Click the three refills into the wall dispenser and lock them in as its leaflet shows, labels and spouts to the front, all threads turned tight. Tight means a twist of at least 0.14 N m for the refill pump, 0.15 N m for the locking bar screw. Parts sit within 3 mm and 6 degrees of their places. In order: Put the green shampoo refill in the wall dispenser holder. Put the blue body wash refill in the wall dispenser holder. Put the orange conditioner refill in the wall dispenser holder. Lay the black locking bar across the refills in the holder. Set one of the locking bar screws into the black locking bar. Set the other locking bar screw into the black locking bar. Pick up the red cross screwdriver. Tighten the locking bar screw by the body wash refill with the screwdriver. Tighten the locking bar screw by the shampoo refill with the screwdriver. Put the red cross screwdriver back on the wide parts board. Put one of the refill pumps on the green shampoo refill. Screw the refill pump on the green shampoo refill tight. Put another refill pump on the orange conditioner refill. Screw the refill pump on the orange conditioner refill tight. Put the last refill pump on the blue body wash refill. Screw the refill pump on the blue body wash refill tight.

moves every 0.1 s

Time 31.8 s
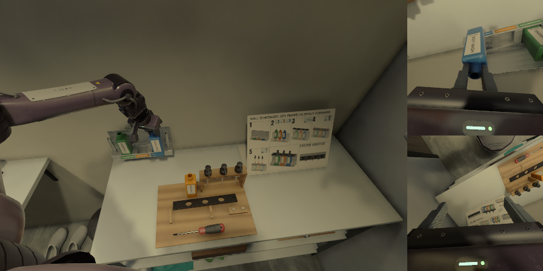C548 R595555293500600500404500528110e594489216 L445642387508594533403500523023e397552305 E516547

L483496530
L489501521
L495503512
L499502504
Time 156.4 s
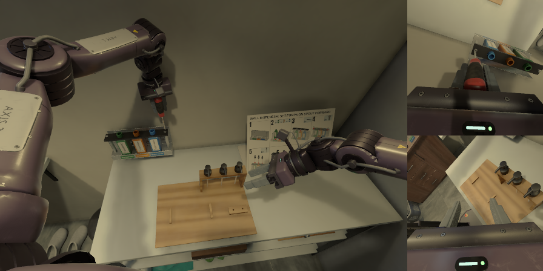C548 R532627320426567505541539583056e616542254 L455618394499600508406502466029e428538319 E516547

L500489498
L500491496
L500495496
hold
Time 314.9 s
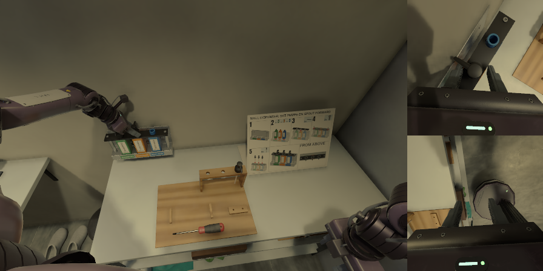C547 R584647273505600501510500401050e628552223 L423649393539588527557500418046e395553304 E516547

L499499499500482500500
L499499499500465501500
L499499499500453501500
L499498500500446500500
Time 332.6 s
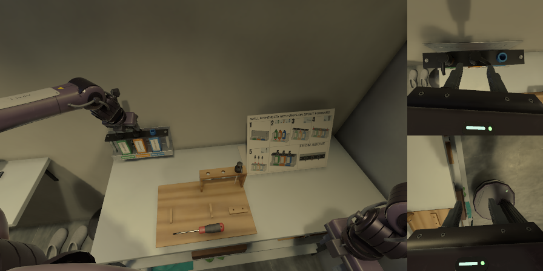C547 R584647274505600501510500401050e628552224 L423637387496588547600500510046e386550294 E516547

L511500503500447501500e543497544
L509501505500446501500e556500550
L507502507500446501500e566506548
L501512507500454500500
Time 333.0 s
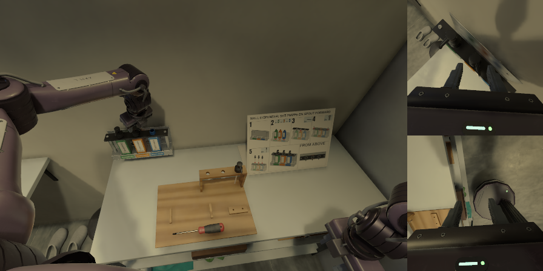C547 R584647273504600501510500401050e627552223 L427638390463588529563500578046e407550312 E516547

L494522508500466500500
L489524506500480500500
L488521503500491500481
L490515501
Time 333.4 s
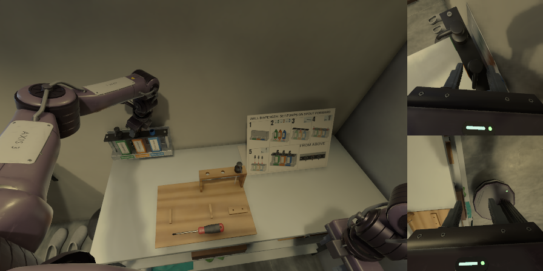C548 R583647273504600501510500401050e627552222 L422649392456588518539501592046e422558318 E516547

L494509501
hold
L500500499
hold
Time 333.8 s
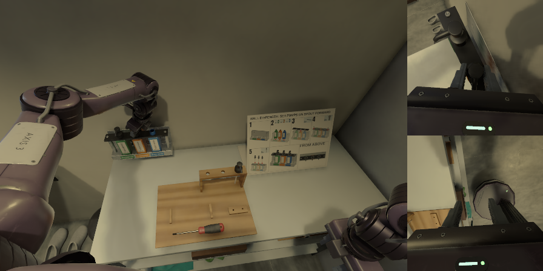C548 R584647273504600501510500401050e627552222 L421650393456588518540501592031e423559319 E516547

hold
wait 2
L500499499500515500500
L500499499500531500500
L500499499500542499500
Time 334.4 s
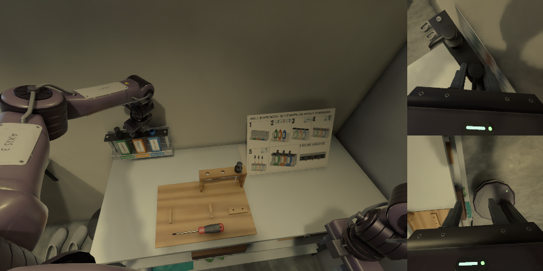C548 R583647273504600501510500401050e627552222 L421650393462588528560501580031e414557316 E516547

L501499499500547499500
L501499499500546500500e463489477
L502499499500542500500
L502499498500532500500
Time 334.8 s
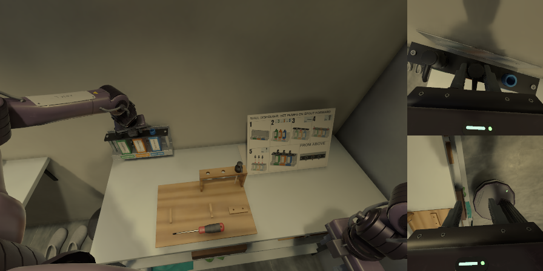C547 R584646273505600501510500401050e628552223 L423650394488588546597500525031e397552305 E516547

L501499498500520500500
L501499498500510500500
hold
hold
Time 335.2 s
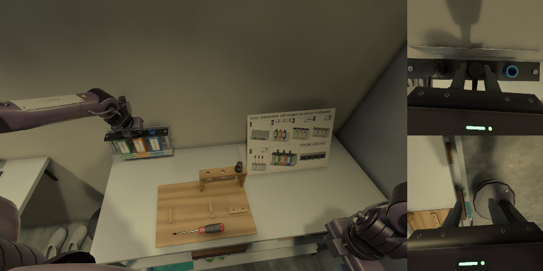C547 R584646273505600501510500401050e628552223 L423650394497588547600500507031e394552302 E516547

L500499498500501500515
hold
hold
hold
hold
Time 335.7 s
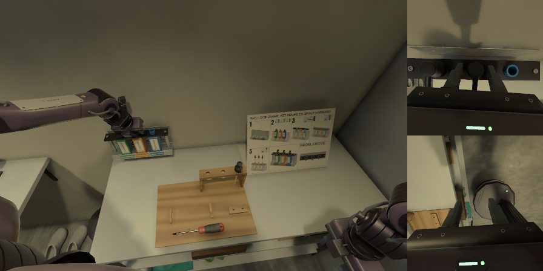C547 R584646273505600501510500401050e628552223 L422650394497588547600500506046e393552302 E516547

L500499499500500500500
hold
hold
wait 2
L501488493
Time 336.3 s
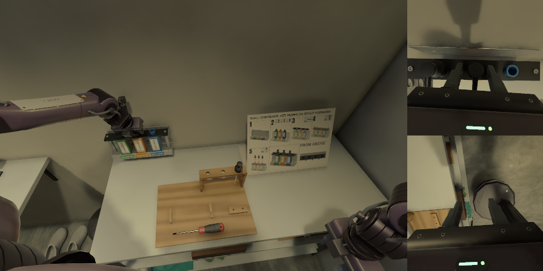C547 R584646273505600501510500401050e628552223 L422650393497588547600500506046e393552302 E516547

L501478487
L501471484
L504470482
L518475479
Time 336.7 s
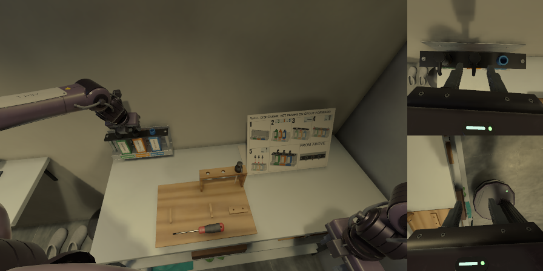C547 R584646273505600501510500401050e628552223 L424637387497588548600500506046e388549296 E516547

L535483477e503492502
L549491477500501500500e512492514
L557498476499502500500
L559502475499502500500
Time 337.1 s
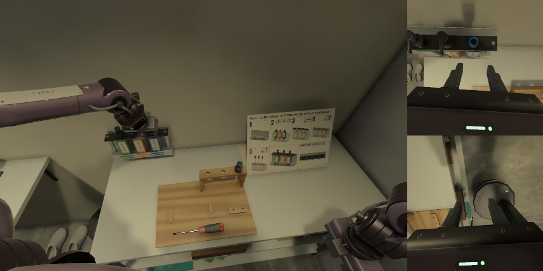C547 R584647274505600501510500401050e628552223 L446635376498588547600500504046e391546300 E516547

L560503476500503500500
L560504476500503500500e535497528
L559504477500503500500e541496529
L559505478500503500500
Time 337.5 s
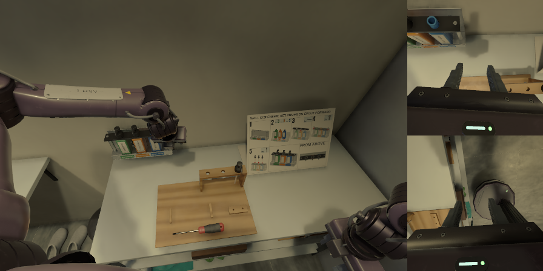C547 R584647273505600501510500401050e628552223 L473637366500588547600500500046e405545311 E516547

L560507478500503500500
L560507478500503500500
L559507479500503500500
L558508480500503499500e556506514
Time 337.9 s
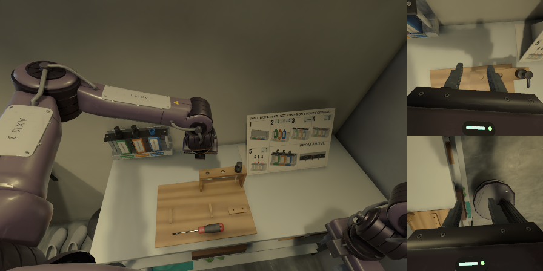C547 R583647273504600501510500401050e627552223 L499640357502588547600500495046e427548321 E516547

L559509480500503499500
L557510481500503500500
L553511482
L545511486500501500500
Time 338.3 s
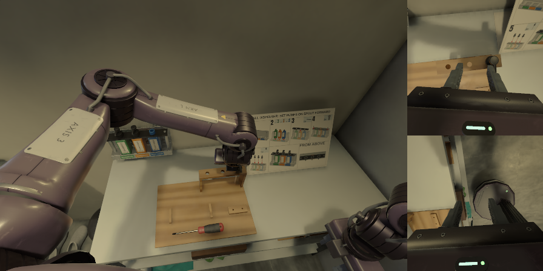C547 R583647273504600501510500401050e627552223 L524645349503588547600501492046e452553322 E516547

L536511490500501499500
L523510495500501499500
L512508498
L504504500
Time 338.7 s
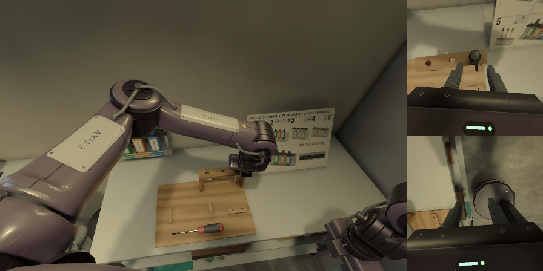C547 R583647273504600501510500401050e627552223 L534650347504588547600500491046e463557320 E516547

hold
hold
hold
hold
hold
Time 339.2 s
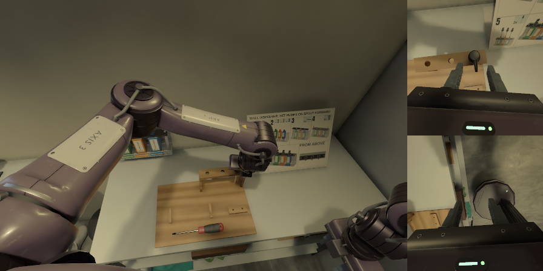C547 R583647273504600501510500401050e627552223 L534650347504588547600500491046e464557320 E516547

L497499500
hold
hold
hold
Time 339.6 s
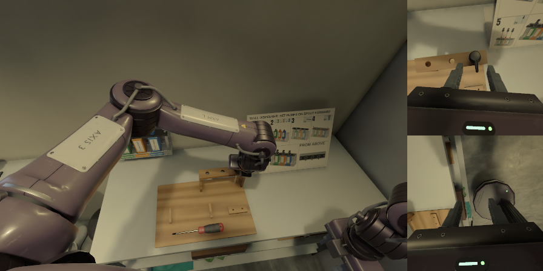C547 R583647273504600501510500401050e627552223 L534650348504588547600500491046e463557320 E516547

L499505502500496500500
L499511505500492500500
L500515507500487500500
L501516508501485500500
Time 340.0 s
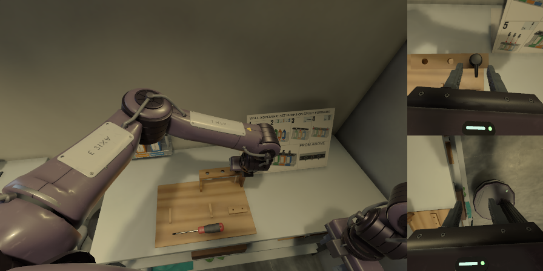C547 R583647273504600501510500401050e627552223 L534655350497588547600500506046e468561318 E516547

L500518509501489500500
L498519509500495499500
L497516508
L496512507500500500480
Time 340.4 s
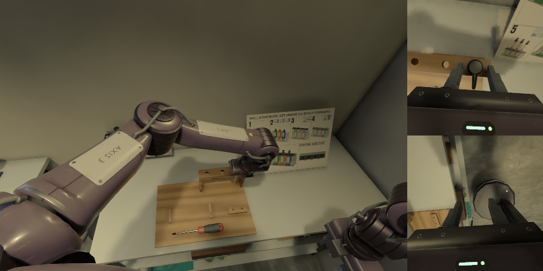C547 R583647273504600501510500401050e627552223 L534663355494588546599500513046e472567316 E516547

L497509504
L499506502
hold
L499500499
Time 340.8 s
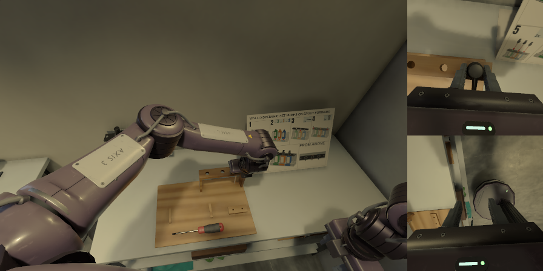C547 R583647273504600501510500401050e627552223 L534666356493588547599500513031e473568315 E516547

hold
hold
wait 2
L498488499
L498474499
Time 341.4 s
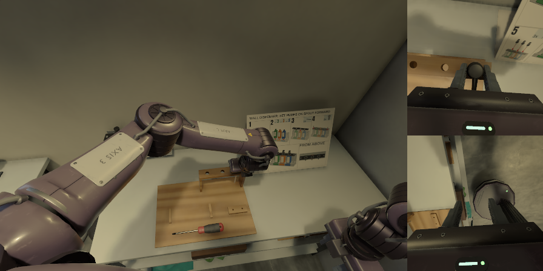C547 R583647273504600501510500401050e627552223 L534662356494588547599500513031e472567315 E516547

L498462500e495478506
L498455499e497475505
L499450499e496472505
L496450500e498465503
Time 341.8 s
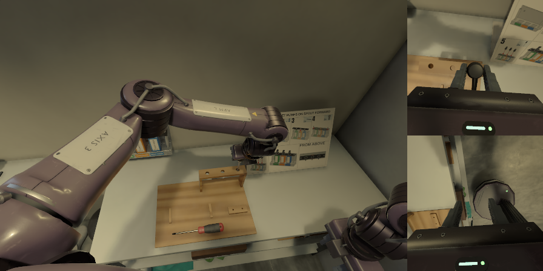C547 R583647273504600501510500401050e627552223 L534642356494588547599500513031e469556318 E516547

L483454505e488461504
L468460512500500500500e472469507
L454469518e456479508
L445477522500501500500e449486506
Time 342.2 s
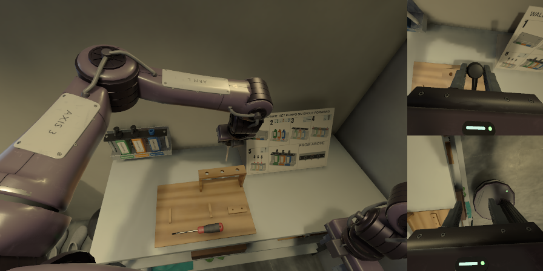C547 R583647273504600501510500401050e626552223 L518626362494588547599500513031e456542321 E516547

L442481523500502500500e447488502
L442483523500502500500e448491498
L443485522500502500500e449493494
L443485522
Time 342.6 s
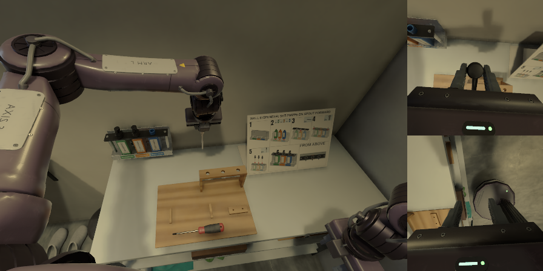C547 R583647273504600501510500401050e627552223 L494619373496588547600500510031e432537320 E516547

L441487523500502500500
L440488523
L441489523500502500500
L441489524e467500483
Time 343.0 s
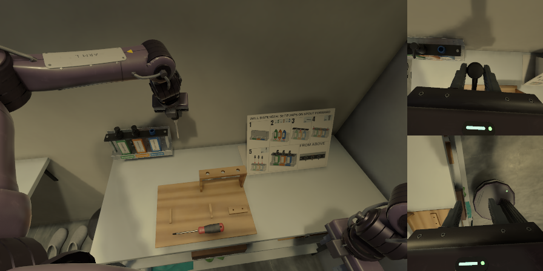C547 R584647273504600501510500401050e628552223 L468614384497588547600500507031e411537313 E516547

L443491523500501500500e472500483
L446493521501501500500e476504485
L453497518e483504489
L462500515
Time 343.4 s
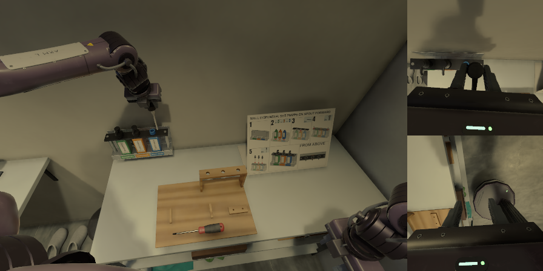C547 R584647273504600501510500401050e628552223 L446612394498588547600500506031e400538306 E516547

L475503510
L486505504
L494503501
L499500499500501500500
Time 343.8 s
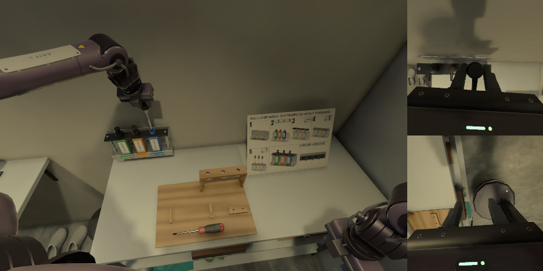C547 R584647273505600501510500401050e628552223 L440614396498588547600500505031e397539304 E516547

hold
hold
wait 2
L501499498
hold
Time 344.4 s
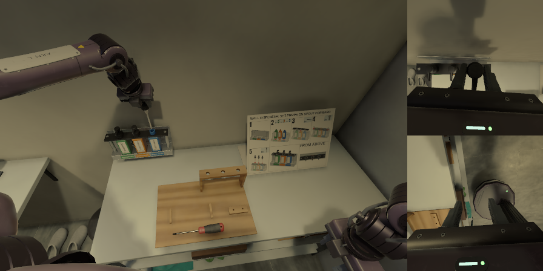C547 R584647273504600501510500401050e628552223 L440614396498588547600500505031e397539304 E516547

L501499498
hold
hold
hold
L500507498500499500500
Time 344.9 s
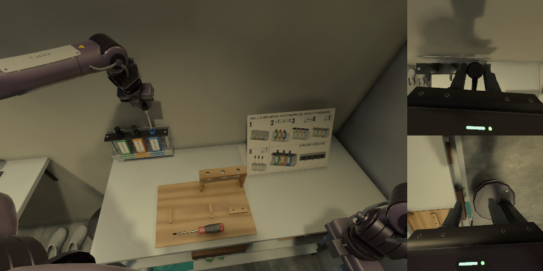C547 R584647273504600501510500401050e628552223 L440614396498588547600500505031e397539304 E516547

L499516498
L499524498500499500500
L500529499
L500531499
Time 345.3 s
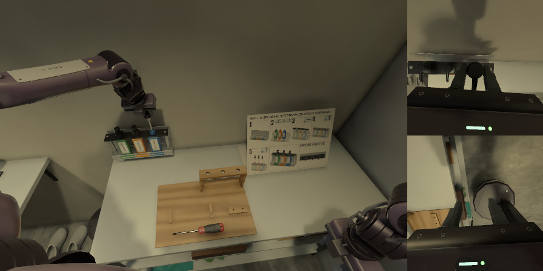C547 R584647273504600501510500401050e628552223 L440626396497588547600500506031e398543306 E516547

L500530499
L500529498
L500528498
L500524498e509506508
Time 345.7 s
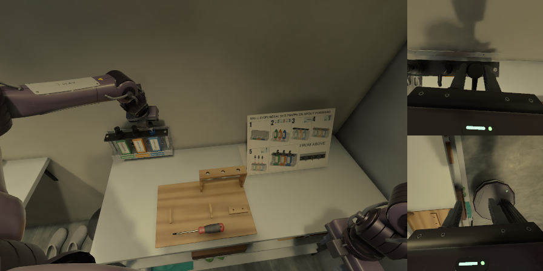C547 R584647273505600501510500401050e628552223 L440639396497588547600500506031e400548308 E516547

L500519499e508506507
L500512499e506506506
L499508498
L500503499500500500500
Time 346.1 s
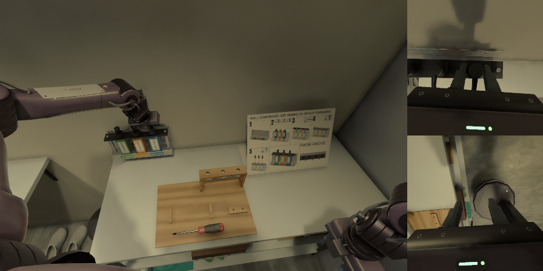C547 R584646273504600501510500401050e628552223 L440645396497588547600500506031e401549309 E516547

hold
hold
hold
L500501499
L500503499500501501500
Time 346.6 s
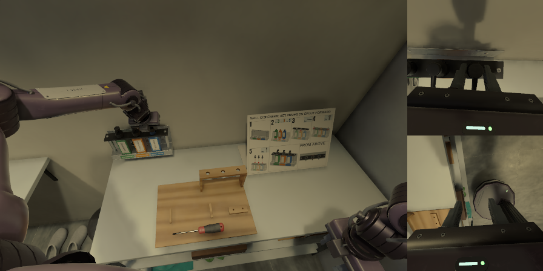C547 R584646273504600501510500401050e628552223 L440645396497588547600500506031e402549309 E516547

L500504499
L500504499
L500504499
L500504499
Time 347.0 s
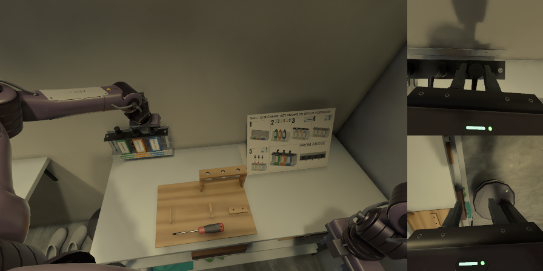C547 R584646273504600501510500401050e628552223 L440647396497588547600501505031e403550310 E516547

L500503498
L500504498
hold
hold
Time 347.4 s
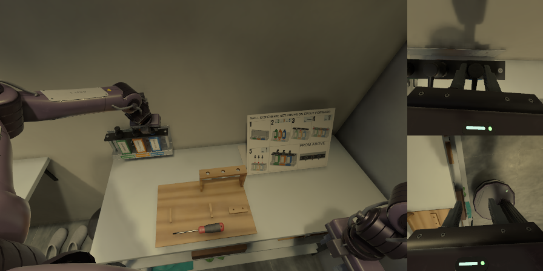C547 R584647274504600501510500401050e628552223 L440648397497588547600501506031e403551310 E516547

L500503498500514500500
L500501498500529500500
L501501497499538500500
L501501497499542500500e494504496
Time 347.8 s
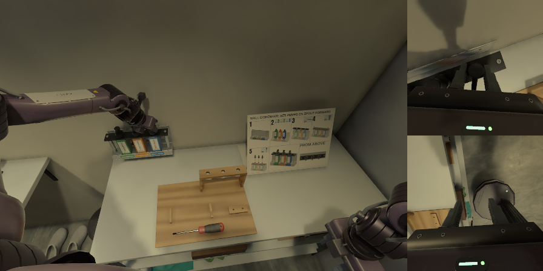C547 R584647274504600501510500401050e628552223 L441648396518588544592500462031e398550307 E516547

L501500497500542500500
L501500497500539500500
L501500497500528500500e510504507
L500499497500517500515
